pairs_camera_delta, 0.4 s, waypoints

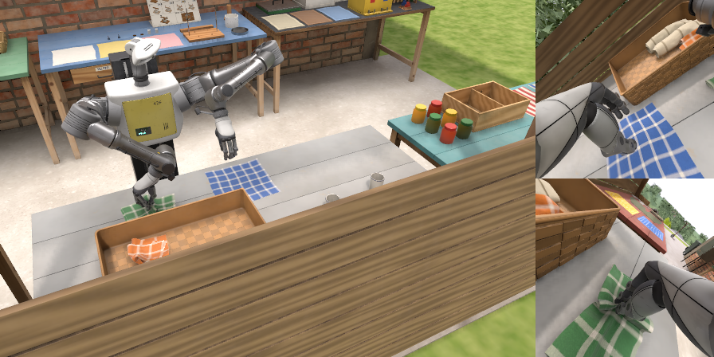R -495 112 1715, 0 78 62, -89 28 -36, 0, tips 17 41 135, 26 53 135, 6 54 136, -11 51 131. L -181 -110 1751, 0 78 63, -43 -57 70, 49, tips 13 -18 134, 25 -84 136, 7 -84 135, -11 -84 131. Base. Camera 1188, 0 -78 -62

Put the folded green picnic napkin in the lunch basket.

R: position x=+2 y=-116 z=-100 rotation rx=+3.5 ry=+4.6 rz=-4.0 grip=+1 thumb thumb_x=+5 thumb_y=+40 thumb_z=-20 index index_x=-7 index_y=-20 index_z=-10 middle middle_x=+0 middle_y=-11 middle_z=-6 ring ring_x=+0 ring_y=+0 ring_z=+0 | L: position x=+0 y=+0 z=+0 thumb thumb_x=+0 thumb_y=+0 thumb_z=+0 index index_x=+0 index_y=+0 index_z=+0 middle middle_x=+0 middle_y=+1 middle_z=+0 ring ring_x=+0 ring_y=+0 ring_z=+0 | base forward=+0 left=+0 turn_left=+0.0
